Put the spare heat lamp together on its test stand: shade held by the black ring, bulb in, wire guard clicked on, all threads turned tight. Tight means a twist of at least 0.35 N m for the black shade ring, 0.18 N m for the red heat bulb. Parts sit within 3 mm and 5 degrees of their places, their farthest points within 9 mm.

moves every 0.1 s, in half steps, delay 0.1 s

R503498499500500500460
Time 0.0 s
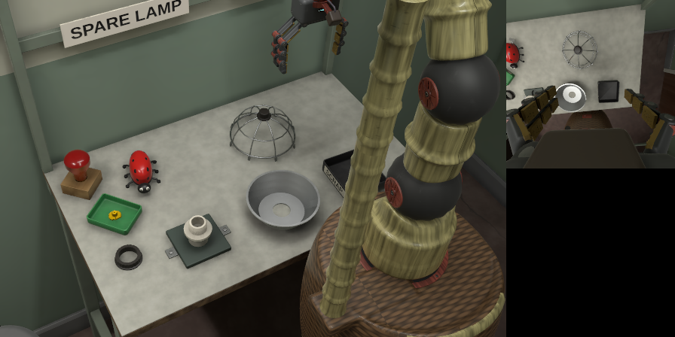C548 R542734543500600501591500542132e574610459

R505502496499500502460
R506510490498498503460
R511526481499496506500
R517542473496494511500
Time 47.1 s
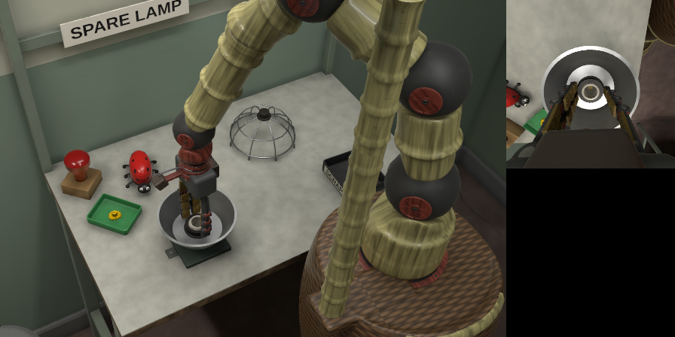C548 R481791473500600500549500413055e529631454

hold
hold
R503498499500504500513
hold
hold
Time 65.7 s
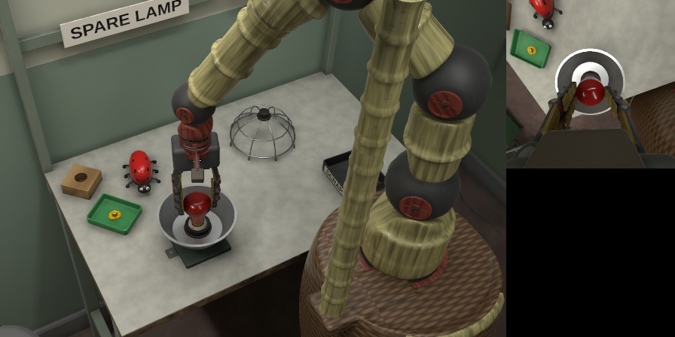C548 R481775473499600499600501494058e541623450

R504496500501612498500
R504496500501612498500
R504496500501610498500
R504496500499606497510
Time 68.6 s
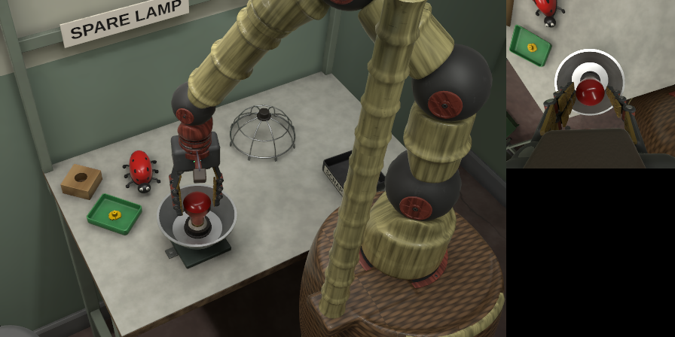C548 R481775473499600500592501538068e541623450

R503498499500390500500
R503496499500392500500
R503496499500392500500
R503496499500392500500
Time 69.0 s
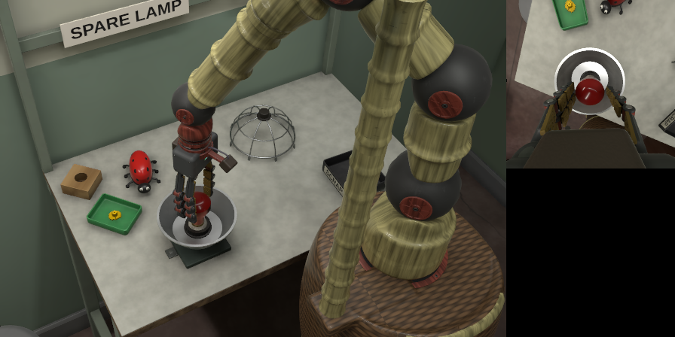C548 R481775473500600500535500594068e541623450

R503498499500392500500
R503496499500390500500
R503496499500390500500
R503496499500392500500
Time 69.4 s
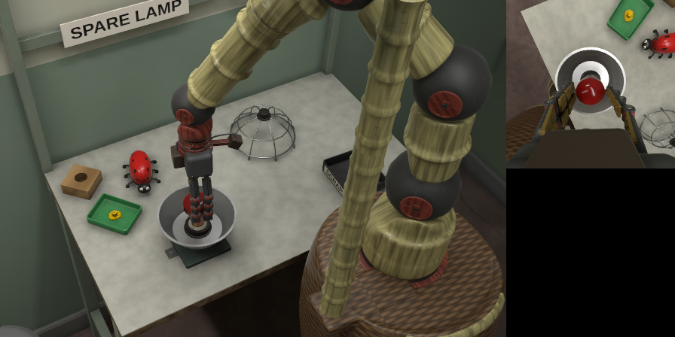C548 R482775473500600500455500589068e541623450

R503498499499392502500
R503498499499392502500
R503496499500392500500
R501496498500390500500
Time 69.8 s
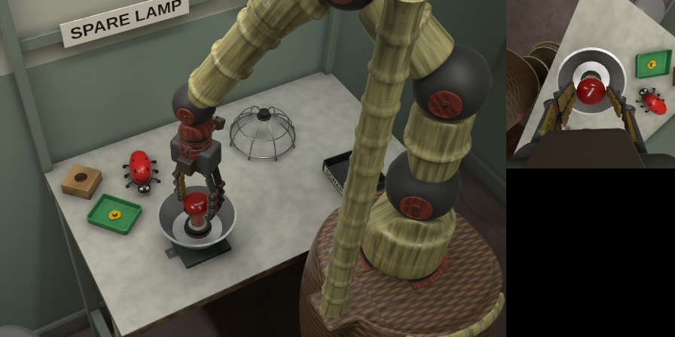C548 R482775473499600500404500529068e541623450

R501496498500390500487
R503498499500392500500
R504496498500396500500
R504496498500418500500
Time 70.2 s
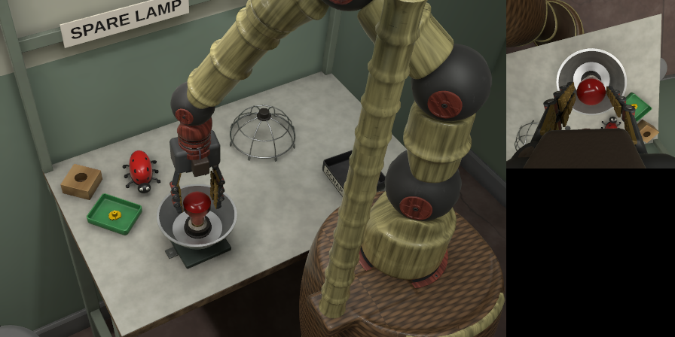C548 R481775473500600500413500450067e540623450

R503496499500452500500
R504498500500510500500
R506498501500564500500
R506498501500596500500
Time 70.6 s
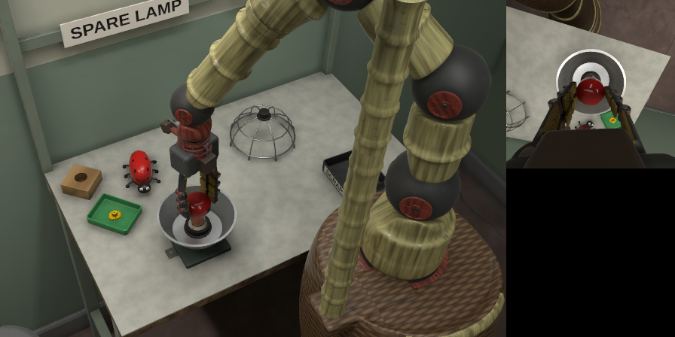C548 R481775473500600500423500436058e540623450

R506498501500608500500
R504498500500612500500
R504498500500614500500
R506498501500614500500
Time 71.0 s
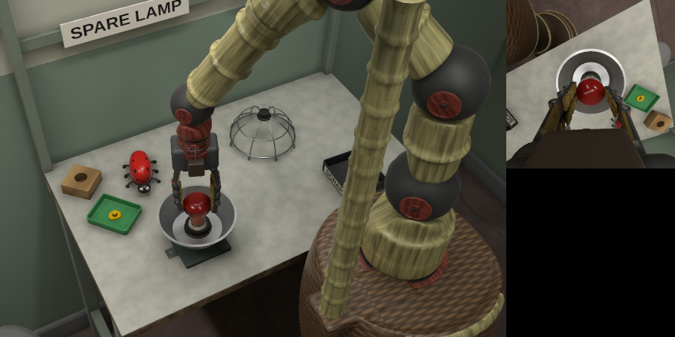C548 R481775473500600500400500509058e540623450

R506498501500608500500
R505498499500582500500
R505498499501554498500
R505498499501540498500
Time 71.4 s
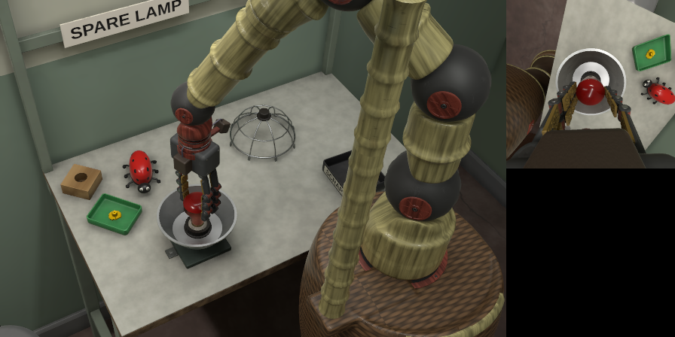C548 R481775473499600499428500570058e540623450

R505498499500538500500
R507498500500540500500
R507498500501544498500
R505498499501568498500
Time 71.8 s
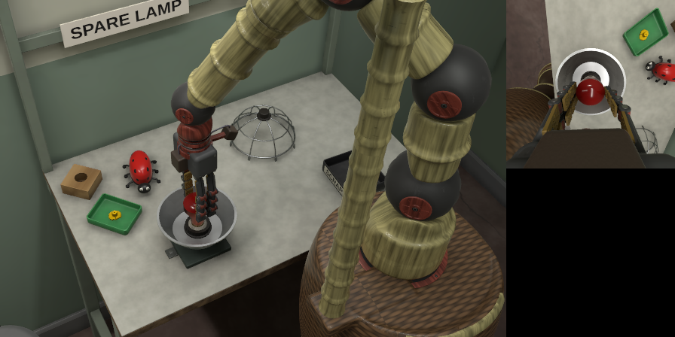C548 R481776473499600500451500587058e540623450

R505498499501596498500
R505498499500610500500
R505498499500614500500
R505498499501614498500
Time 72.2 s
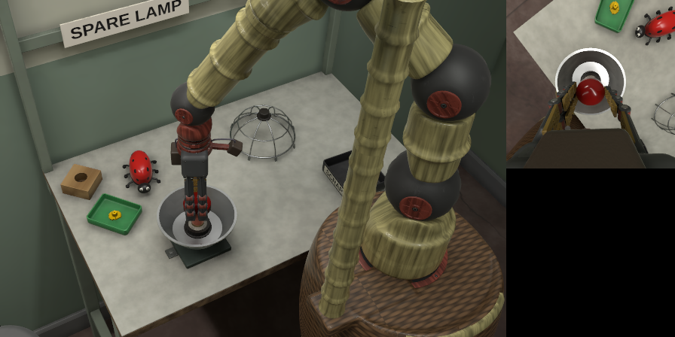C548 R481776473499600500518501598058e540623450

R505498499501612498500
R504498500501612498500
R504498500501612498500
R504498500501612498500
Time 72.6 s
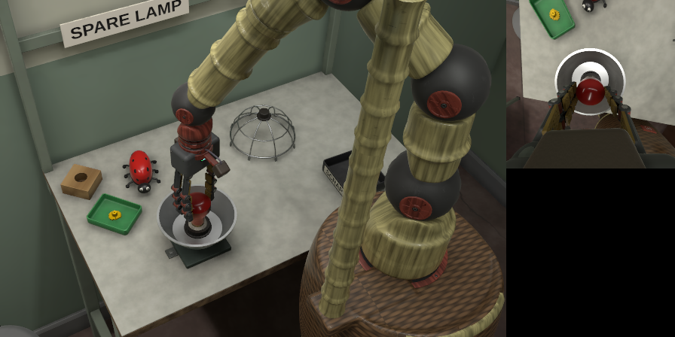C548 R481776473499600499585501553058e540623450

R504498500501612498500
R504498500501612498500
R504498500501610498500
R504498500501610498500
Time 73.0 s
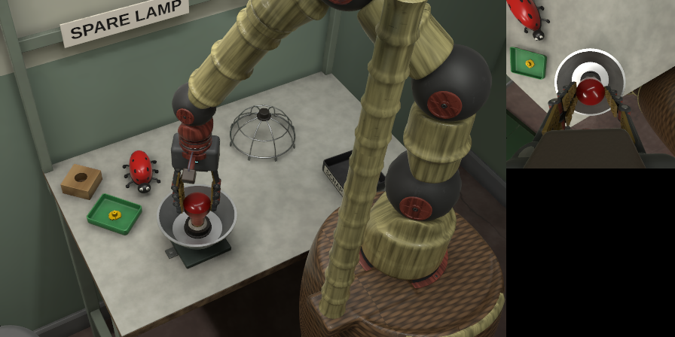C548 R481776473499600499596501473058e540623450

R504498500501612498500
R504498500501612498500
R504498500499606497510
R504498500499578497500
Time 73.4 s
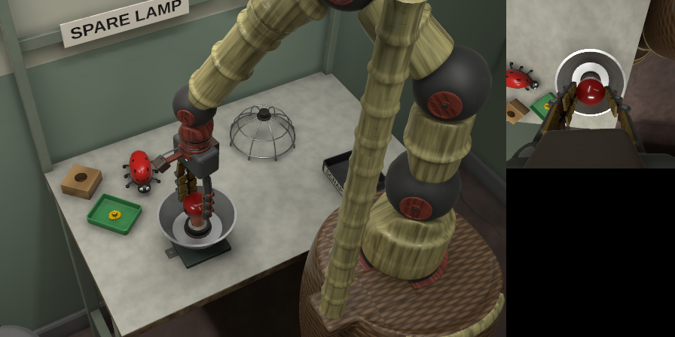C548 R481776473499600500545501411058e540623450

R503496499500474500500
hold
hold
hold
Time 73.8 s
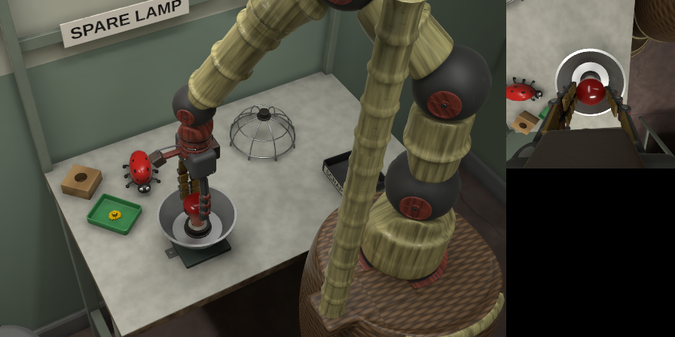C548 R481776473499600500547500412062e540623450

hold
R501498498502500501487
hold
hold
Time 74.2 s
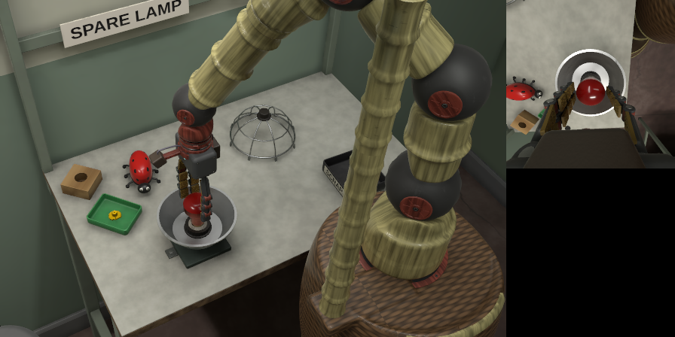C548 R481776473499600500547501412068e540623450

hold
R503496499
hold
hold
hold
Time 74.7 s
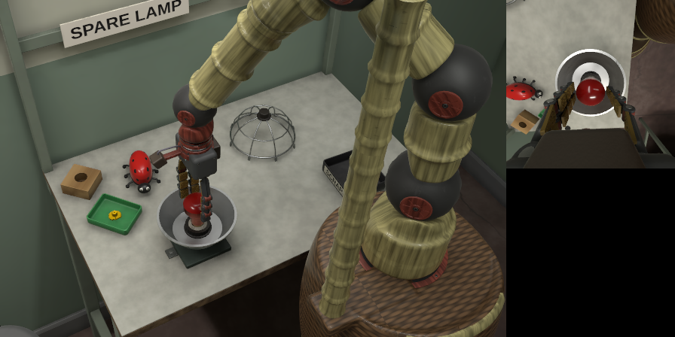C548 R481776473498600500547501412063e541623450

hold
hold
R503496499500506500500
R503496499500524500500
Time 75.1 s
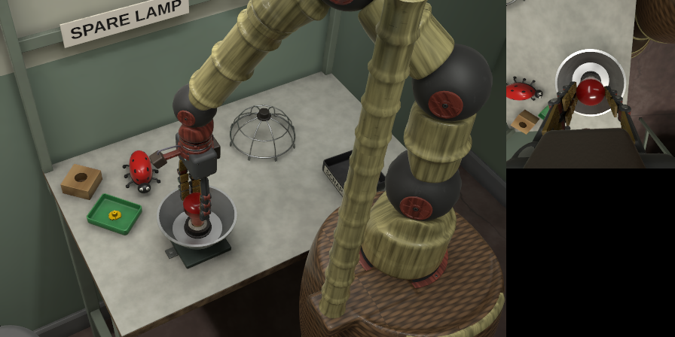C548 R481776473499600500546501411058e540623450

R503496499500538500500
R503496499500542500500
R503496499500542500500
R503496499500536500500
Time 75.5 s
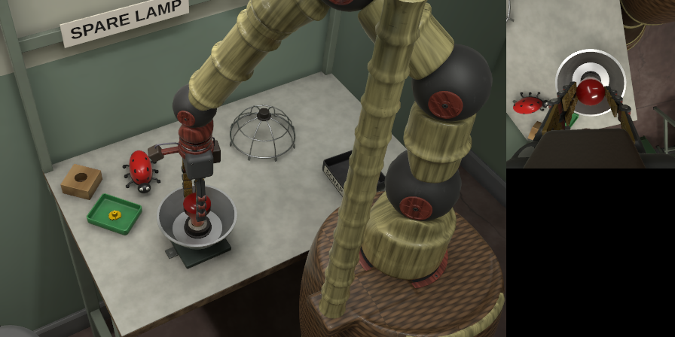C548 R481776473499600501519501402058e540623450

R503496499499530502500
R503496499499520502500
hold
R501498498500506500500
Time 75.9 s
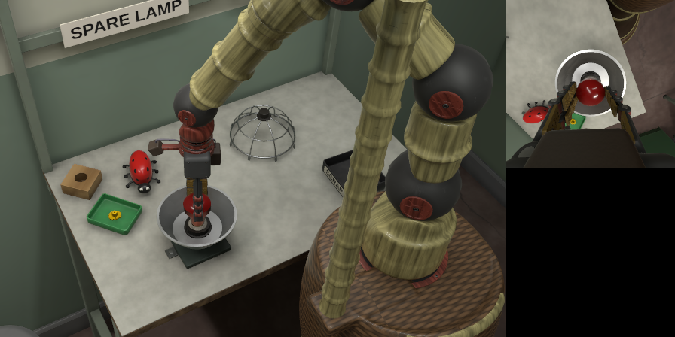C548 R481776473498600500507500400058e541623450

hold
hold
R502498501500504500514
hold
hold
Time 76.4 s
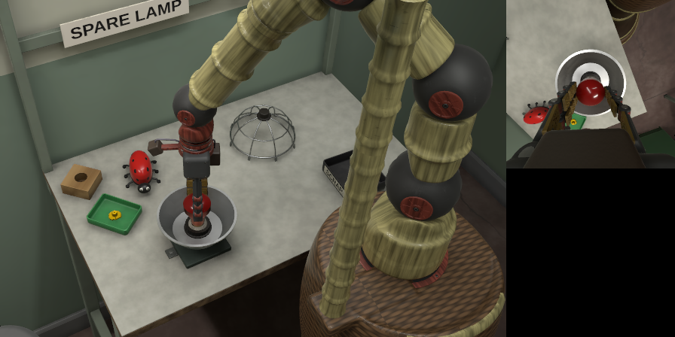C548 R481776473499600500506500400058e540623450

hold
R504496498
hold
R504496498
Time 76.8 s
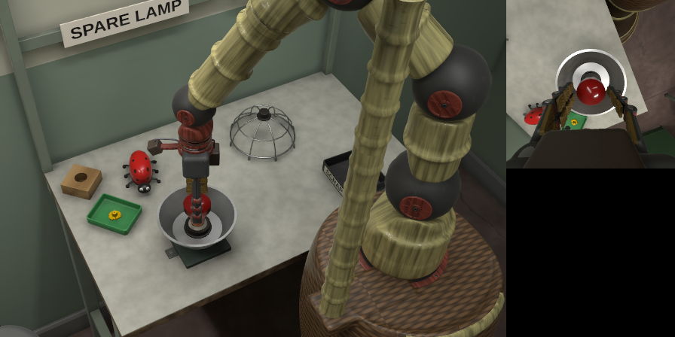C548 R481776473499600500505500400072e540623450

hold
hold
R503486499
R503472499
R503454502
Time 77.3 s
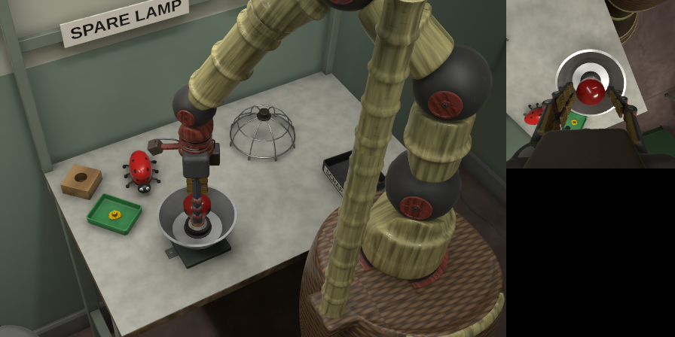C548 R481775473499600500505500400072e542622449

R508442510500498500475
R518448536500494500500
R531464565500492500500
R542482586498490499500
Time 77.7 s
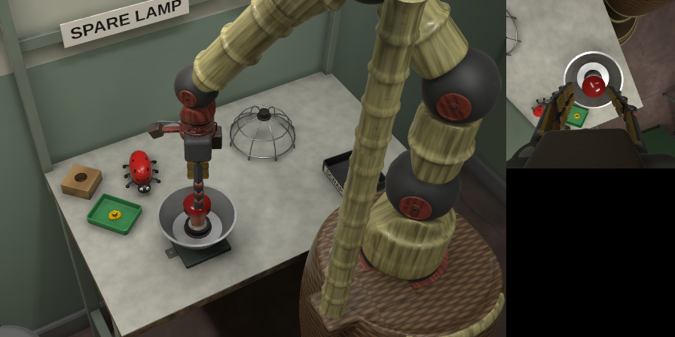C548 R484764478498600500508500400072e550618450

R545494595501488498500
R546502598503488499500
R544502597503488499500
R545502595503488499500
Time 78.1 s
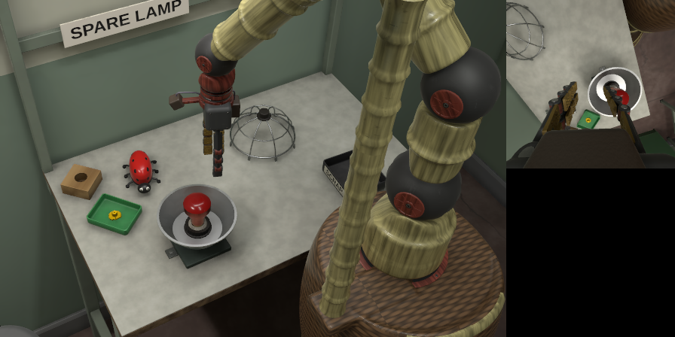C548 R493764499498600499516499401048e552618458

R547502596503488499500
R546502598501486498500
R546504598502486497500
R546504598504488498500
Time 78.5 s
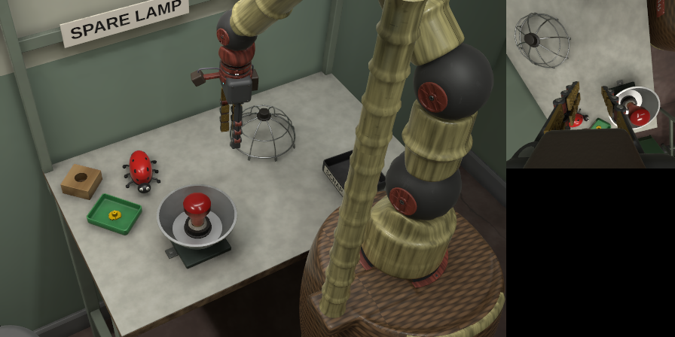C548 R502764520499600499526499403047e553621468

R546504598503488499500
R547502596503486499500
R547504596503488499500
R544510594503490499500
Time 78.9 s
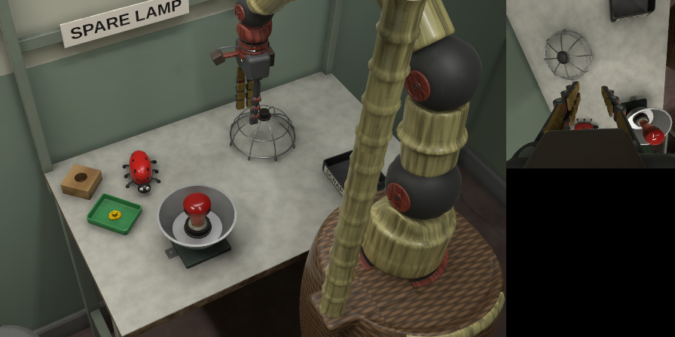C548 R512766542499600499535500406047e555625480

R541518588503490499500
R531526565503490499500
R520530540
R510526518503496499500
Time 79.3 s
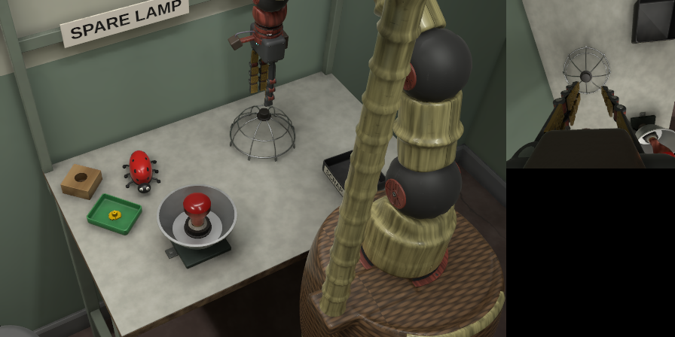C548 R519770558499600499541500409047e555631490

R504518505
hold
hold
R503498499
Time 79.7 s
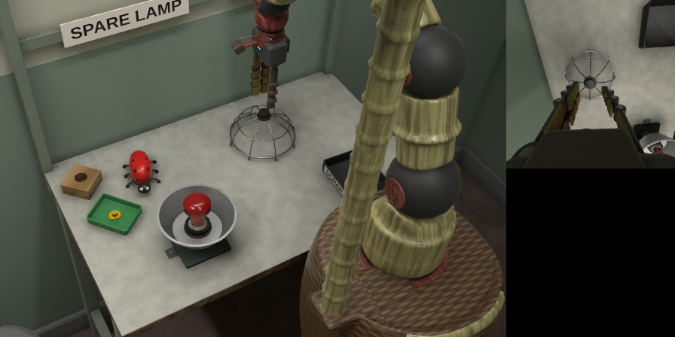C548 R520774560499600500542501409047e554632492

hold
hold
hold
R501504498
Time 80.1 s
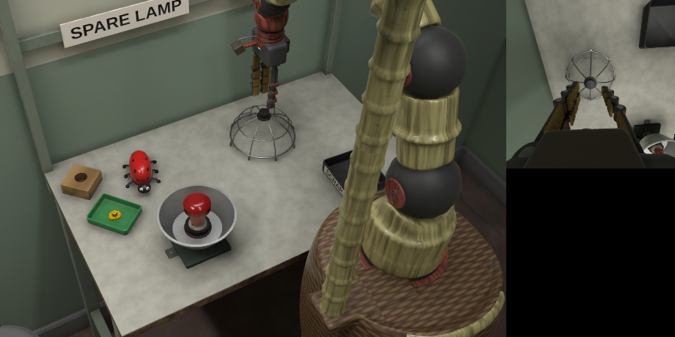C548 R520774560499600501542501409047e554632492

R501514498
R501528498
R501536498
R503534499500500500500
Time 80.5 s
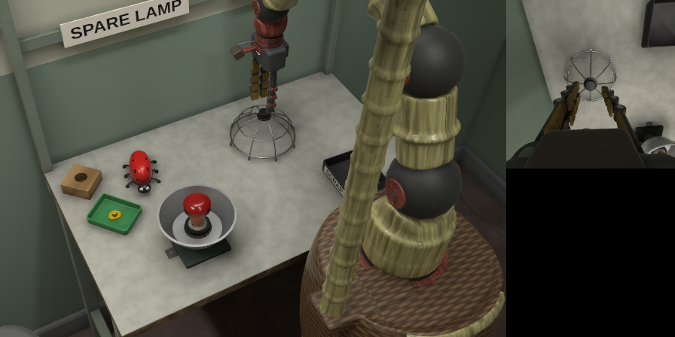C548 R520780560499600500542500409047e553636494

R503526499500500500487
R503518499
R503510499
R503504499
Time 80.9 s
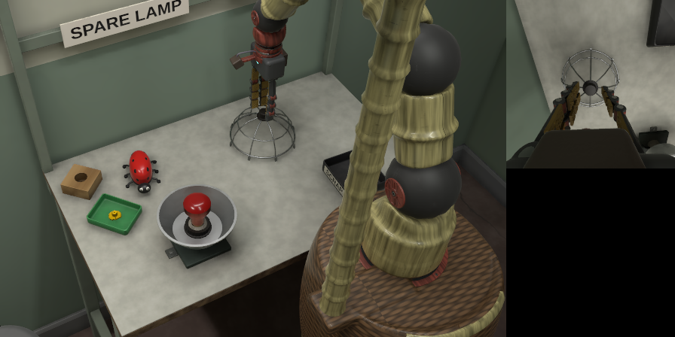C548 R520785560500600500542500409047e552638497

hold
hold
R501496498500500500475
hold
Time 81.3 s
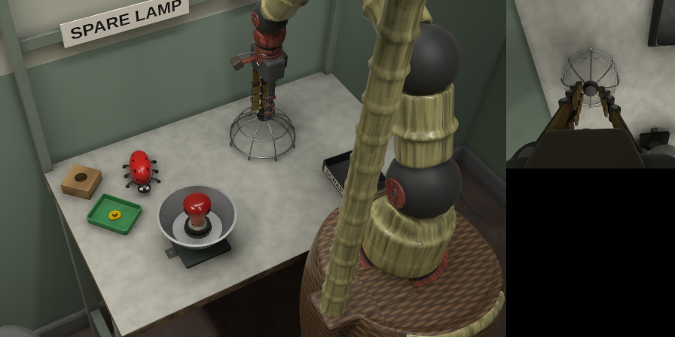C548 R520786560500600500542500409031e552638497

hold
hold
hold
hold
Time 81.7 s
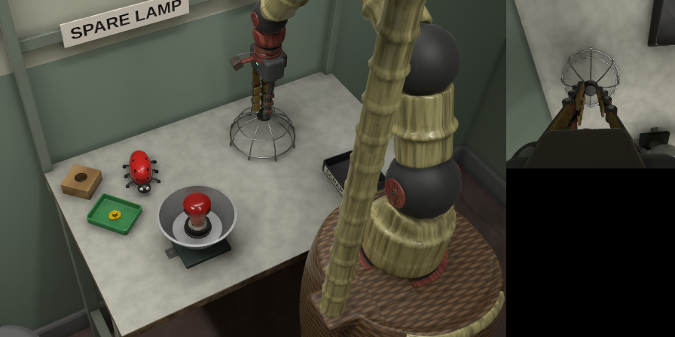C548 R520786560500600500542500409025e551638497

hold
hold
hold
hold
R503486499
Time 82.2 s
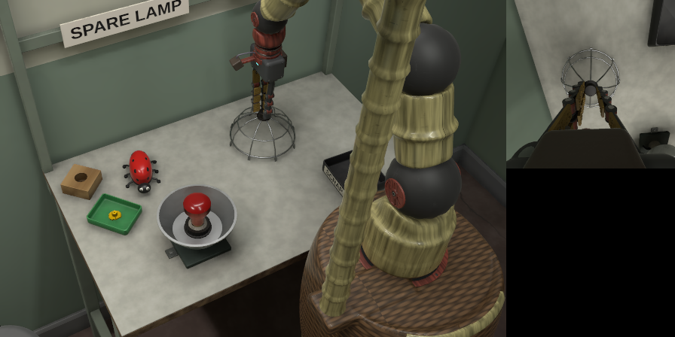C548 R520786560500600500542500409024e551638497

R503472499
R501452494
R496436484
R487422464
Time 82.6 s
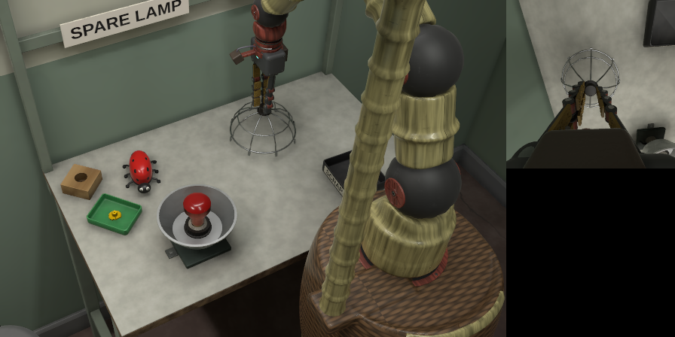C548 R519777558500600500542501409024e553633492

R477416444
R472422427
R465432418
R462440412
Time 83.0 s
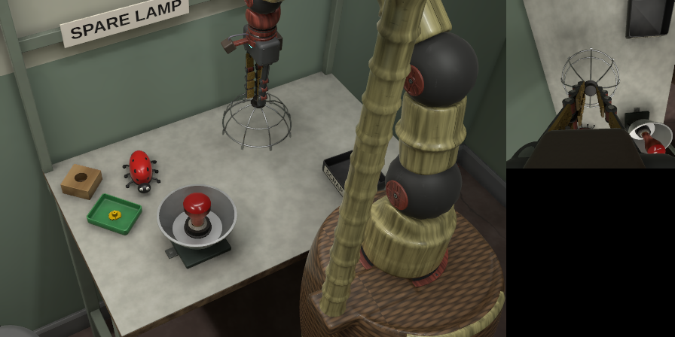C548 R513761544500600501542501409024e556623477

R461446409
R462452407
R462454405
R460456404
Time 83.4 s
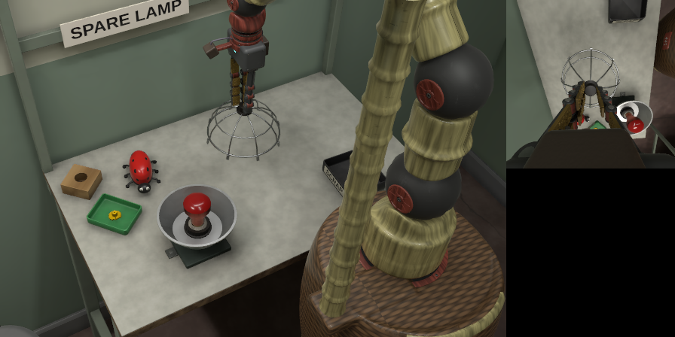C548 R504751524500600501542501409024e558616462

R460458404498500499500
R460460404
R459462401
R459466401
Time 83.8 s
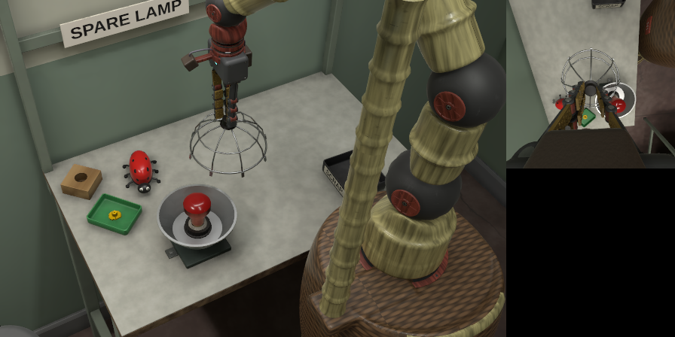C548 R494742503500600501542501409024e562612450

R458474400
R458486400
R459504401
R464536416
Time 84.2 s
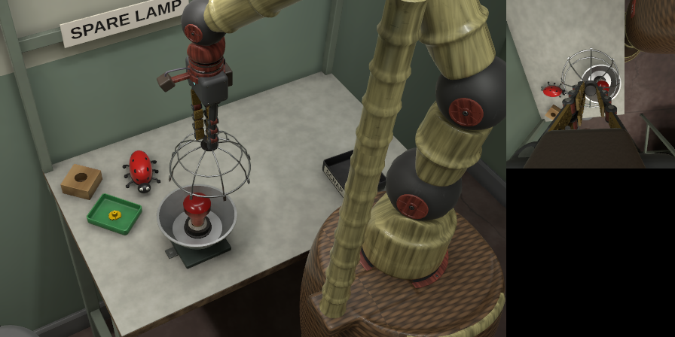C548 R485740481501600501542501409024e562611443

R475564436
R488574465
R498564487
R503544499
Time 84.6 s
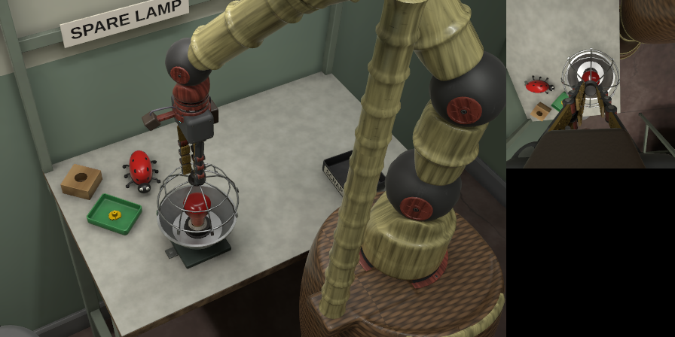C548 R481753473501600500542500409024e555614444

R504526500
hold
hold
R501496498
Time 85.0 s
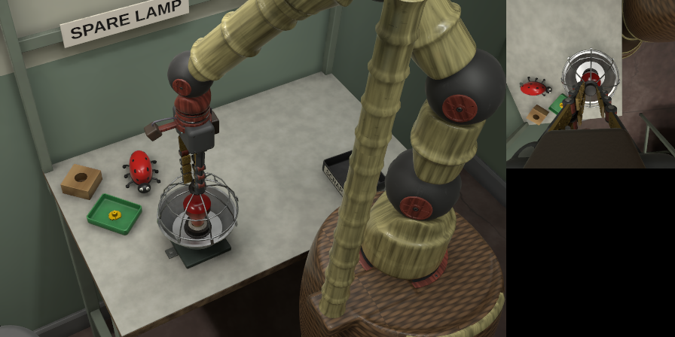C548 R481758473500600500542500409024e551616446

hold
hold
hold
R501498498
R499498497
